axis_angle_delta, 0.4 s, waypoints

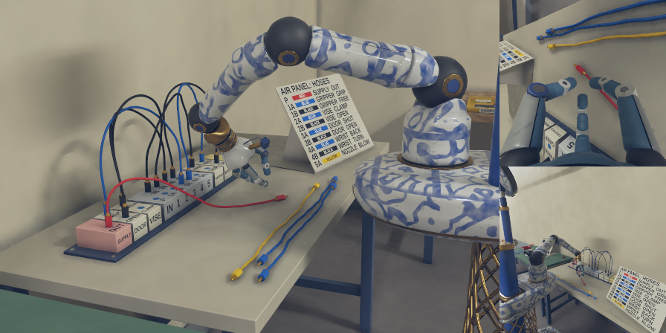R 487 -122 84, -41 -54 -74, 45 58 -68, 24, tips 0 -20 146, 17 10 147, -17 10 146. Base. Camera 110 1279 530, 27 -92 -27, -96 -27 -3

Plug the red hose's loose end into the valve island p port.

position: -0.5 -0.8 -2.7; rotation: -0.77 0.49 0.41 2.5; thumb: 0.0 0.0 0.0; index: 0.0 0.0 0.0; middle: 0.0 0.1 0.0
base: 0.0 0.0 0.0
